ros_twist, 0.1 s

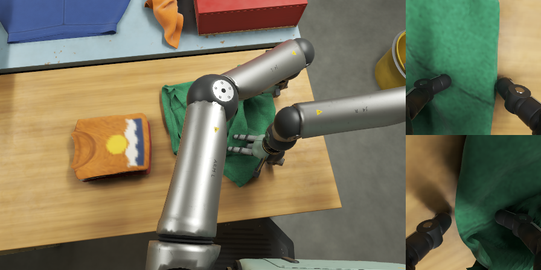R 405 17 18, -1 1 -100, 41 91 0, 44, tips 0 -32 145, 23 103 129, 0 30 146, -23 103 129. L 644 -5 19, 18 3 -98, 14 -99 0, 46, tips 0 33 145, 23 -102 129, 0 -31 146, -23 -103 129. Base. Camera 196 211 913, 30 0 -95, 3 -100 1

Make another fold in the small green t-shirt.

right_twist: {linear: {x: 0.000, y: 0.000, z: 0.000}, angular: {x: 0.00, y: 0.00, z: 0.00}}
right_gripper: {position: 0.045}
right_thumb: {thumb_x: 0.000, thumb_y: 0.000, thumb_z: 0.000}
right_index: {index_x: 0.000, index_y: 0.000, index_z: 0.000}
right_middle: {middle_x: 0.000, middle_y: 0.000, middle_z: 0.000}
right_ring: {ring_x: 0.000, ring_y: 0.000, ring_z: 0.000}
left_twist: {linear: {x: 0.000, y: -0.002, z: -0.009}, angular: {x: 0.00, y: 0.00, z: 0.00}}
left_gripper: {position: 0.045}
left_thumb: {thumb_x: 0.000, thumb_y: 0.000, thumb_z: 0.000}
left_index: {index_x: 0.000, index_y: 0.000, index_z: 0.000}
left_middle: {middle_x: 0.000, middle_y: 0.000, middle_z: 0.000}
left_ring: {ring_x: 0.000, ring_y: 0.000, ring_z: 0.000}
cmd_vel: {linear: {x: 0.000, y: 0.000}, angular: {z: 0.00}}
